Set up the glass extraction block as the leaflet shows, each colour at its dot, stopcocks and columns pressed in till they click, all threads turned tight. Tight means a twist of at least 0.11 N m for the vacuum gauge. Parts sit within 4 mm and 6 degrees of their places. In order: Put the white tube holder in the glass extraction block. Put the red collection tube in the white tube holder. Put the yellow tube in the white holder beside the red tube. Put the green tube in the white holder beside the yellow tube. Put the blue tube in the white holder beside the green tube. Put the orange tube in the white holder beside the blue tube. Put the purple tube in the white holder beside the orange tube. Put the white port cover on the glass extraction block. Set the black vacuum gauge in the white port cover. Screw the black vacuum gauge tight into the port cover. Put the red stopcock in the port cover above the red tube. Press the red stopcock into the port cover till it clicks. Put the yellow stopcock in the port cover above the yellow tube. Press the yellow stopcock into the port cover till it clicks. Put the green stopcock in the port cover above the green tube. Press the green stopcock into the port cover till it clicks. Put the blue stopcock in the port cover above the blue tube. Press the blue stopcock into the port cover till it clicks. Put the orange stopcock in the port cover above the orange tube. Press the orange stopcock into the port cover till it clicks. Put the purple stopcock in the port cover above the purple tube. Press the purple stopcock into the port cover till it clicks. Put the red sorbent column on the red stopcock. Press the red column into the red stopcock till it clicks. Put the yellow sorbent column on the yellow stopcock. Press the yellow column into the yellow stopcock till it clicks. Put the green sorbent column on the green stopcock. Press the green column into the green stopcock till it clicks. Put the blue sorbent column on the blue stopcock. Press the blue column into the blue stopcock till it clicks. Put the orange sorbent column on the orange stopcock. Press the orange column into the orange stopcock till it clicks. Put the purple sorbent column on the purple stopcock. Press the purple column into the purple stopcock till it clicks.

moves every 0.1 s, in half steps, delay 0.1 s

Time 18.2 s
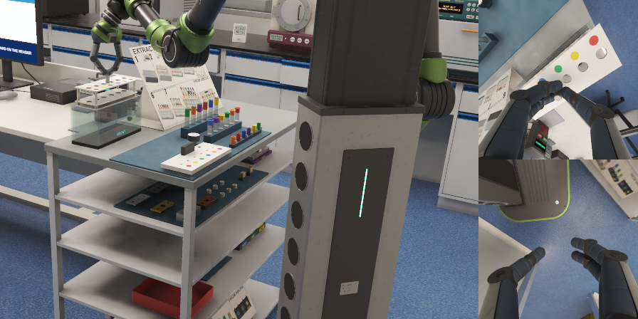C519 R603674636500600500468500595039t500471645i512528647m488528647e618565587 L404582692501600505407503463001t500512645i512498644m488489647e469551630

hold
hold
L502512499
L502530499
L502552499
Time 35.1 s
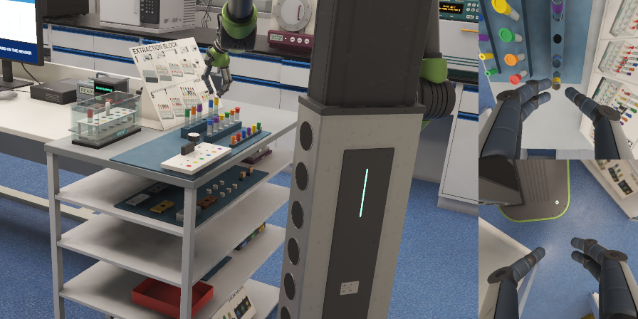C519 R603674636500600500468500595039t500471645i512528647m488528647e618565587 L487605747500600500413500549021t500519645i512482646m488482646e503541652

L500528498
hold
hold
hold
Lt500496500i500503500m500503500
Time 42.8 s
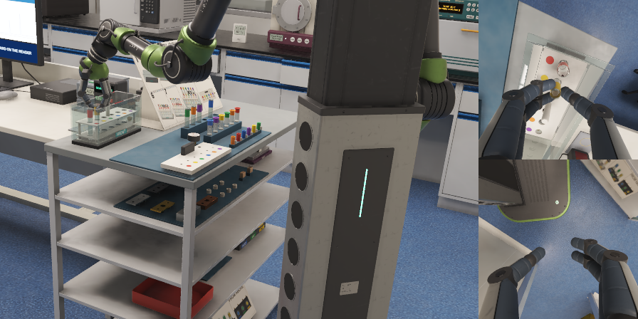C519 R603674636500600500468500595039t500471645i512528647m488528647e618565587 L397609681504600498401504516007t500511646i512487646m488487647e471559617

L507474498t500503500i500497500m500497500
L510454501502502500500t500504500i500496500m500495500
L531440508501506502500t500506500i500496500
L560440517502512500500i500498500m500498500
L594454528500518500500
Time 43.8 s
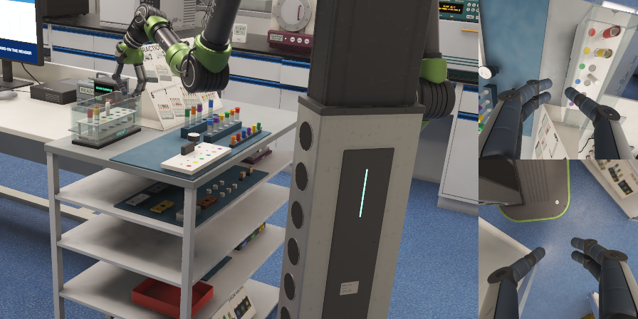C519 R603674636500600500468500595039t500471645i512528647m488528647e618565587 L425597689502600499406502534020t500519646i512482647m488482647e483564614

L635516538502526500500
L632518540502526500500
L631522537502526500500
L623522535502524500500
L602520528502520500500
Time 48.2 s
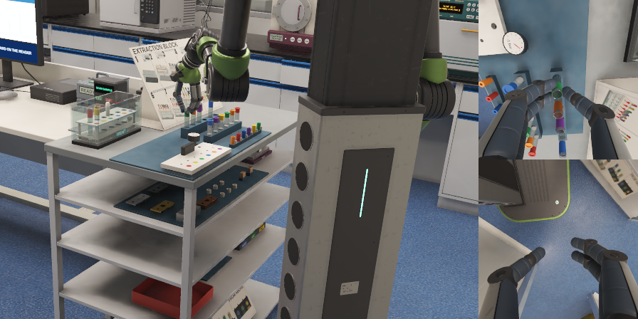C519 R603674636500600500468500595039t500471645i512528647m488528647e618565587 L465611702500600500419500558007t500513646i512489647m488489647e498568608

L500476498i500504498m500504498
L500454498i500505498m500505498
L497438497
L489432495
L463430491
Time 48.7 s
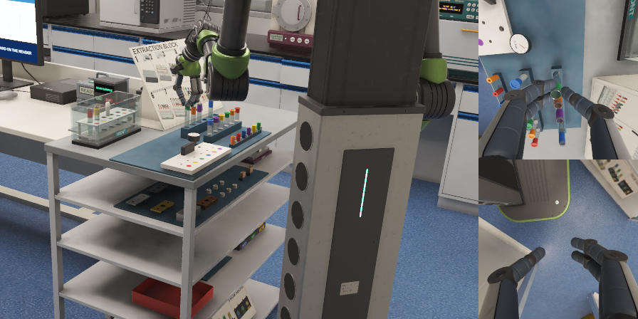C519 R603674636500600500468500595039t500471645i512528647m488528647e618565587 L465604702500600500419500558006t500511645i512489647m488489646e498567609

L436430486500498500500
L408430479
L390430476
L381434472500498500500
L377436473
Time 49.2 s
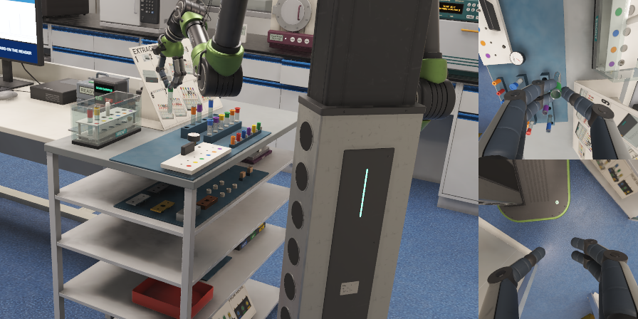C519 R603674636500600500468500595039t500471645i512528647m488528647e618565587 L449589699500600500418500558006t500511645i512489647m488489646e493566613

L375444470500496500500
L373450472
L371458471500496502500
L369468471
L373486472
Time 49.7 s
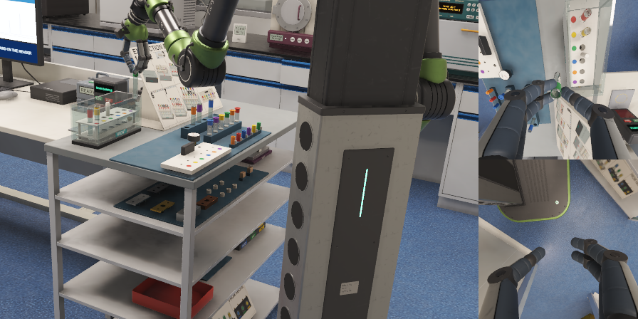C519 R603674636500600500468500595039t500471645i512528647m488528647e618565587 L422579693501600500417500556006t500511645i512489647m488489646e481561618

L383508474500498502500
L412538480
L442564485
L473574491
L491566496
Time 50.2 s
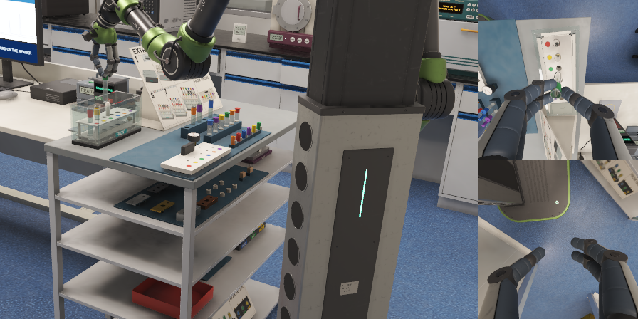C519 R603674636500600500468500595039t500471645i512528647m488528647e618565587 L401585689500600500416501555006t500511645i512489647m488489646e471557620

L500542498
hold
L502504499
hold
hold
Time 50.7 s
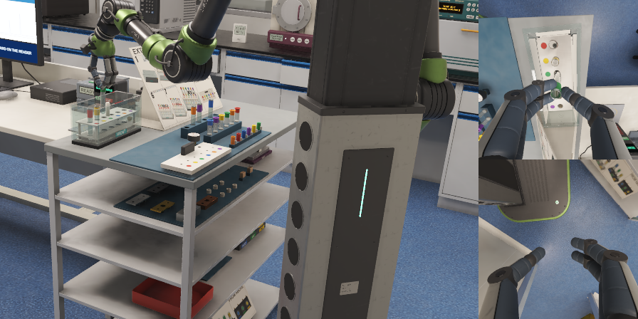C519 R603674636500600500468500595039t500471645i512528647m488528647e618565587 L400592689500600500416500555006t500511645i512489647m488489646e472559618

hold
hold
hold
L504496499
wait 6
L501510502497500497500
L501524504493500496500
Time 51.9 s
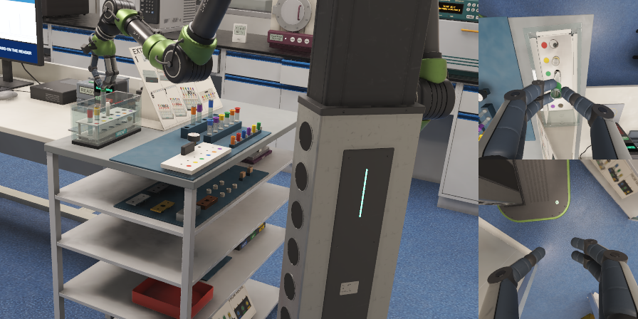C519 R603674636500600500468500595039t500471645i512528647m488528647e618565587 L401592689500600500416500555006t500511645i512489647m488489646e472559618

L501534504493500496500
L501538502494500499500
L502546499
L502554499
L503558497
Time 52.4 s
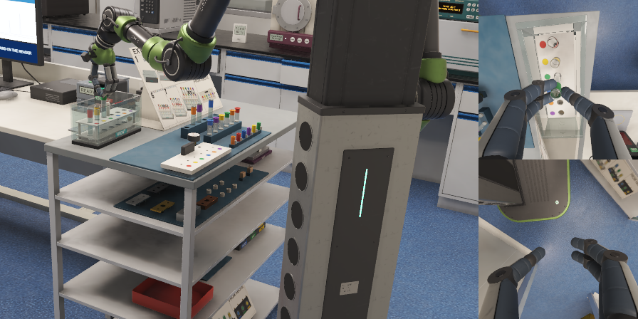C519 R603674636500600500468500595039t500471645i512528647m488528647e618565587 L401600690502600495416504555006t500511645i512489647m488489646e471558619

L502554499
L502536499
hold
L500504498
hold
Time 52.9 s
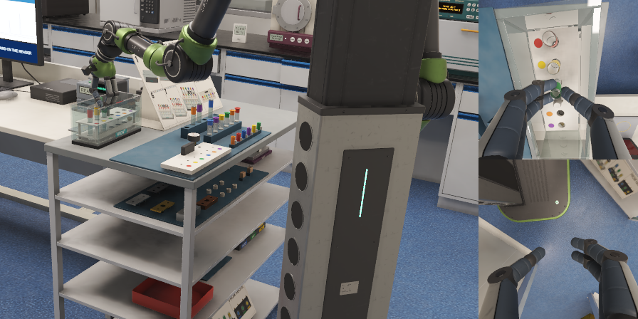C519 R603674636500600500468500595039t500471645i512528647m488528647e618565587 L401609690502600495416504555006t500511645i512489647m488488646e472559618

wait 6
Lt500497499i500503499m500503499
L502498499t500499500i500501500m500501500
L503496497t500502500i500498500m500498500
L505492497t500503500i500497500m500497500
L505474497t500504500i500496500m500496500
L510456502t500505500i500494500m500494500
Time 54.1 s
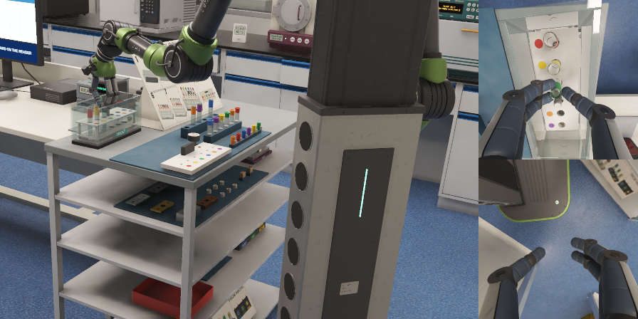C519 R603674636500600500468500595039t500471645i512528647m488528647e618565587 L401608689502600496416504555010t500514645i512487647m488486647e472559618

L531442516502496500500t500504500m500496500
L556440531502492500500t500503500i500497500
L587450549502488500500
L606464560500486500500
L619480567500486500500
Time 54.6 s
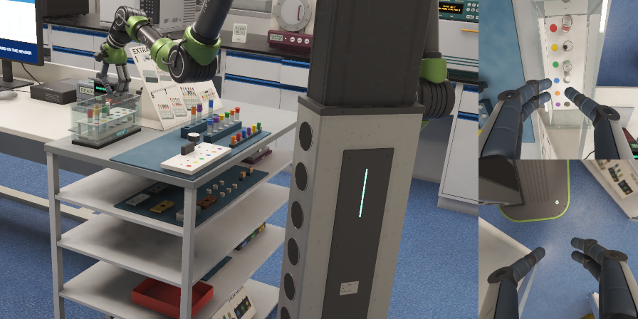C519 R603674636500600500468500595039t500471645i512528647m488528647e618565587 L408598694501600497414503552020t500519646i512482647m488482647e475559620

L621490570500484500500
L621498570502484500500
L621504568502484500500
L621508568502484500500
L621510570502484500500
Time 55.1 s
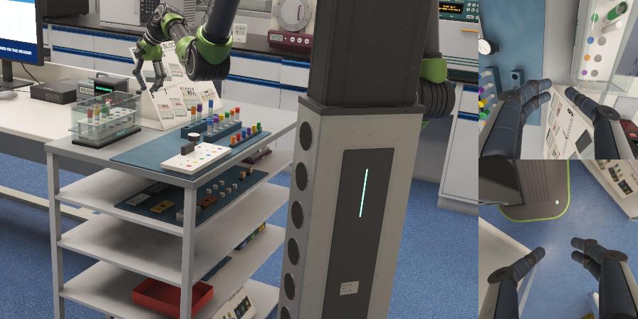C519 R603674636500600500468500595039t500471645i512528647m488528647e618565587 L436597710501600498409502541020t500519646i512482647m488482647e484559626

L621510570502484500500
L621512570502484500500
L619514567502484500500
L619516567502484500500
L615516566502484500500
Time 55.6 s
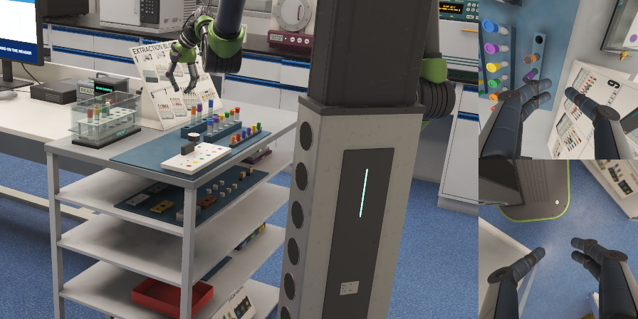C519 R603674636500600500468500595039t500471645i512528647m488528647e618565587 L461600725501600499404501529020t500519646i512482647m488482647e493555635

L610518563502486500500
L591516550502488500500
L567514536502492500500
L538508520
hold
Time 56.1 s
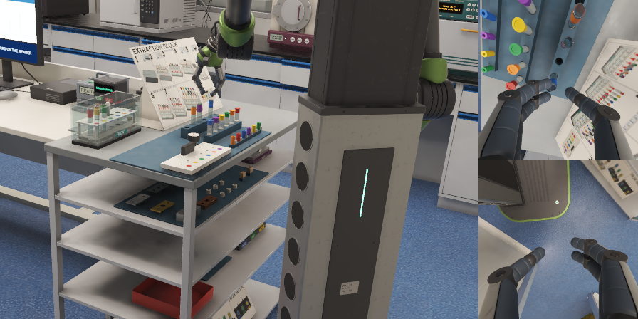C519 R603674636500600500468500595039t500471645i512528647m488528647e618565587 L481603737500600500402500521020t500519646i512482647m488482647e501547646

hold
hold
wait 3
L499498498
hold
hold
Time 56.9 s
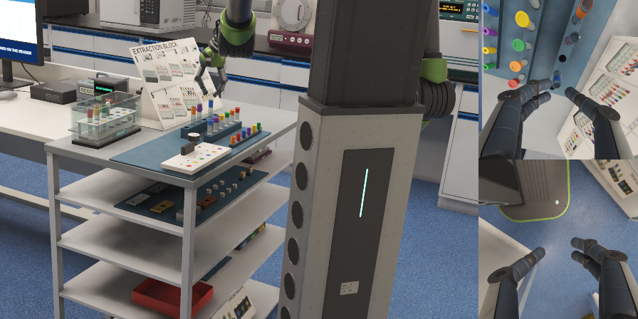C519 R603674636500600500468500595039t500471645i512528647m488528647e618565587 L482604738500600500402500520020t500519646i512482647m488482647e502546648

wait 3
L501514496
L501528496
L501540496
L499538498
L499526498
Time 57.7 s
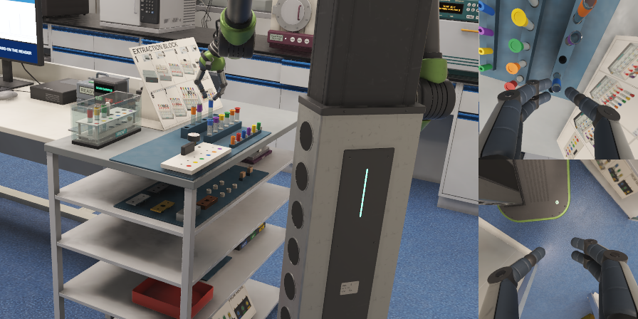C519 R603674636500600500468500595039t500471645i512528647m488528647e618565587 L482608738500600500402500520020t500519646i512482647m488482647e502546648

hold
L500502498
hold
hold
Lt500496500i500505500m500504500
Lt500495500m500505500
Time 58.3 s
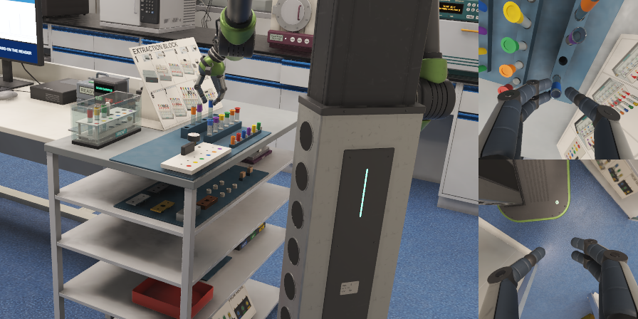C519 R603674636500600500468500595039t500471645i512528647m488528647e618565587 L482611738500600500402500520020t500519646i512482647m488482647e502545648

Lt500495500i500506500m500505500
Lt500495500i500506500m500505500
Lt500495500i500506500m500505500
Lt500499500i500506500m500505500
Lt500497499i500502499m500502499
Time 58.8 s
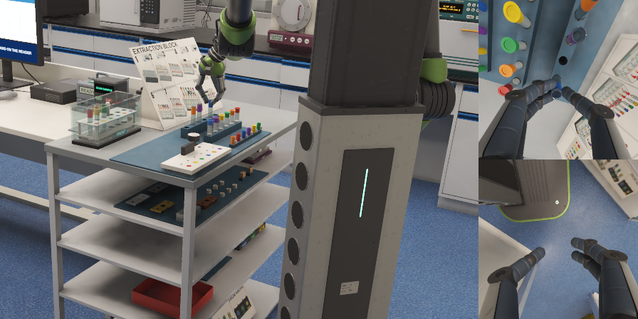C519 R603674636500600500468500595039t500471645i512528647m488528647e618565587 L482611738500600500402500520007t500513646i512489647m488488647e502545648

Lt500494497i500504498m500504498
L499496498t500492496i500504497
L499478498t500492497i500505498m500506498
L499456498
L497438495i500506498
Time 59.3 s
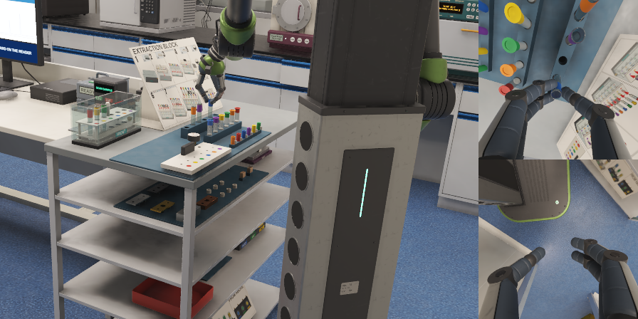C519 R603674636500600500468500595039t500471645i512528647m488528647e618565587 L482610738500600500402500520006t500512645i512490647m488488647e502545648

L490430491
L468430481500498500500
L440430468
L414436456498496500500
L398440447
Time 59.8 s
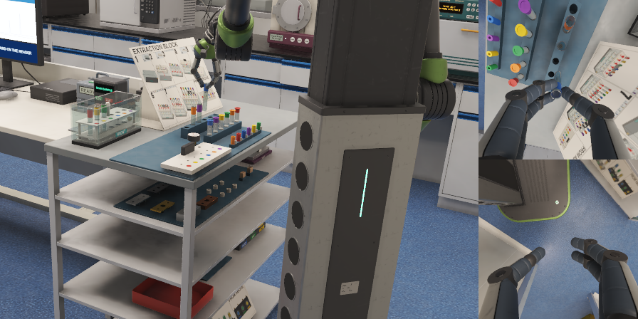C519 R603674636500600500468500595039t500471645i512528647m488528647e618565587 L476595735500600501402500520005t500512645i512490647m488489647e500548646

L391446443500496500500
L387450440
L387454440500496500500
L387458440
L385462440
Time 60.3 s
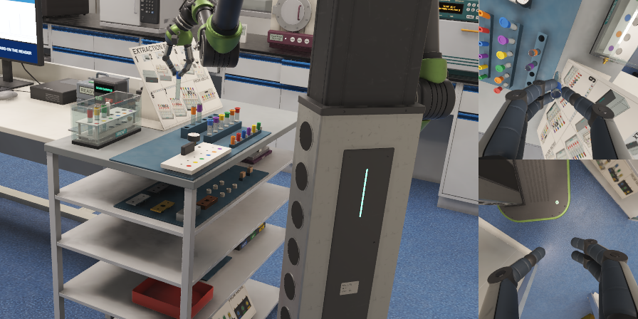C519 R603674636500600500468500595039t500471645i512528647m488528647e618565587 L453585723500600500401500517005t500512645i512490647m488489647e491552639

L385464440500496500500
L384468437
L384474437500496502500
L382482437500496502500
L381490439
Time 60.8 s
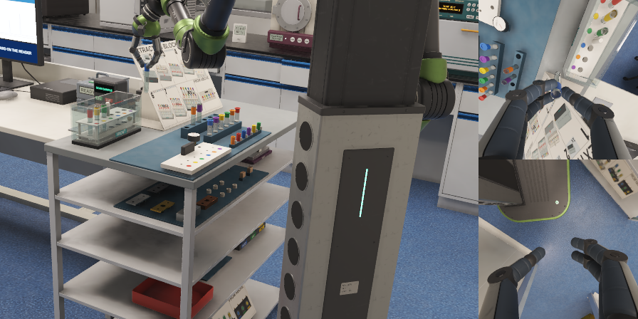C519 R603674636500600500468500595039t500471645i512528647m488528647e618565587 L430578712501600500401501515005t500512645i512490647m488489647e481553635

L387504440500496500500
L396520445
L424544458
L451560473
L479568486
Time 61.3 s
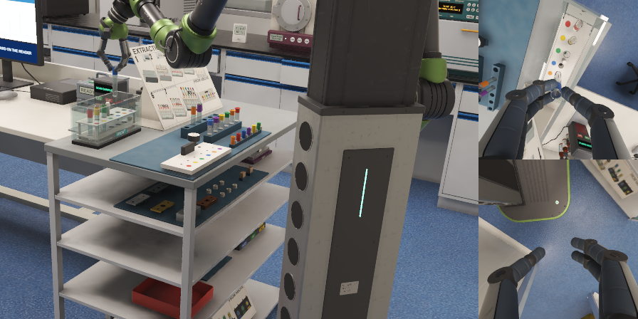C519 R603674636500600500468500595039t500471645i512528647m488528647e618565587 L407580700501600500401501513005t500512645i512490647m488489647e471552630

L493560494
L501540496
hold
L502504499
hold
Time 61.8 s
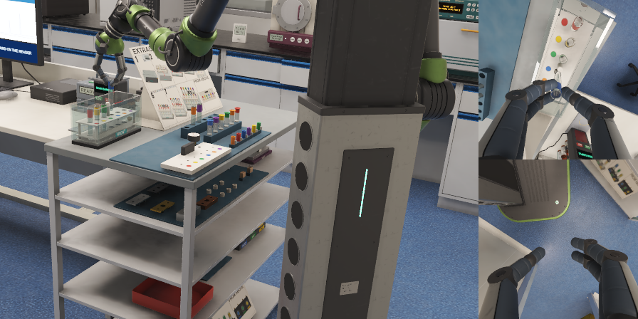C519 R603674636500600500468500595039t500471645i512528647m488528647e618565587 L404592698501600500401501513005t500512645i512490647m488489647e471554628

hold
hold
hold
L502496499
hold
hold
L502498499
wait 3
Lt500494498m500507497
hold
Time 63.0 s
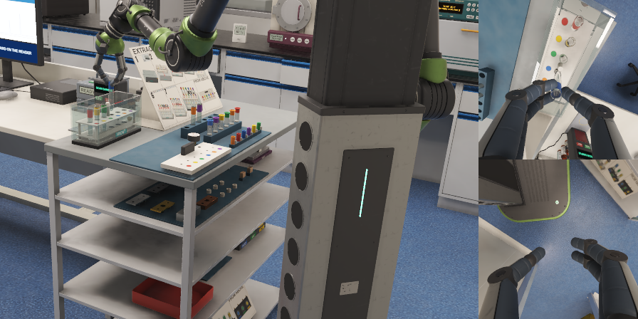C519 R603674636500600500468500595039t500471645i512528647m488528647e618565587 L404592698501600500401500513005t500512645i512490647m488489647e471554628

hold
L500510498499500498500
L499522496498500493500
L499532496
L499536496
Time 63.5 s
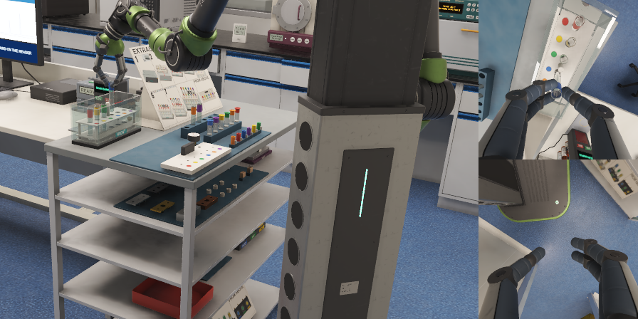C519 R603674636500600500468500595039t500471645i512528647m488528647e618565587 L404593698502600499401502513005t500512645i512490647m488489647e471553628

L502546499
L502556499
L502558499
L502554499
L503536497
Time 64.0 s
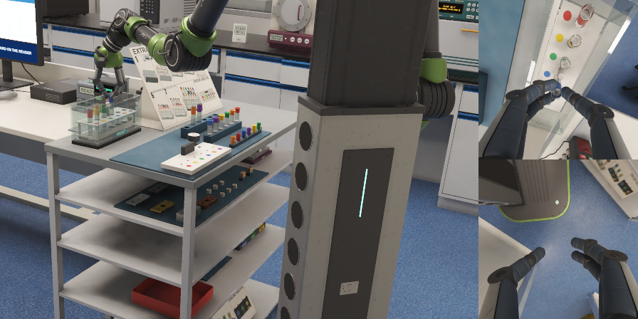C519 R603674636500600500468500595039t500471645i512528647m488528647e618565587 L404604698504600499401504513005t500512645i512490647m488489647e471554627

hold
hold
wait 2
Lt500497499i500503499m500503499
L502496499t500501500i500501500m500501500
Lt500502500i500498500m500498500
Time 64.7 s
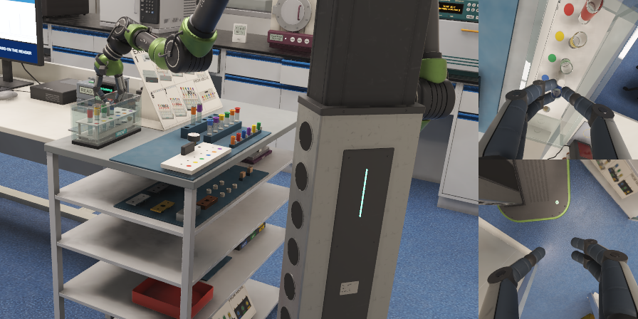C519 R603674636500600500468500595039t500471645i512528647m488528647e618565587 L404609698504600499401504513006t500512646i512490647m488489647e471554627

L504490499t500503500i500497500m500497500
L504476499t500503500i500496500m500496500
L510456501500502500500t500505500i500492500m500494500
L528444503500506500500i500494500m500496500
L554440507502514500500
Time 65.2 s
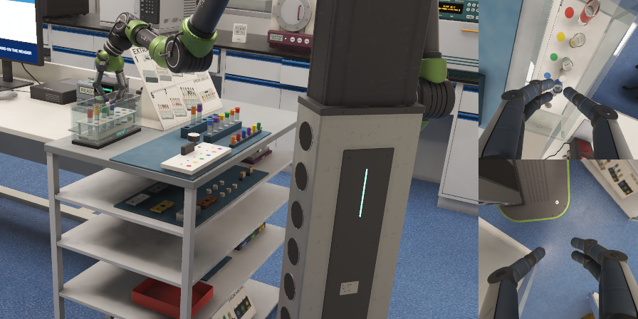C519 R603674636500600500468500595039t500471645i512528647m488528647e618565587 L405604698503600499401504513017t500517646i512484647m488484647e472554627

L587454514502522500500
L612468520502528500500
L626486524500530502500
L630496525500532502500
L630506525500532502500
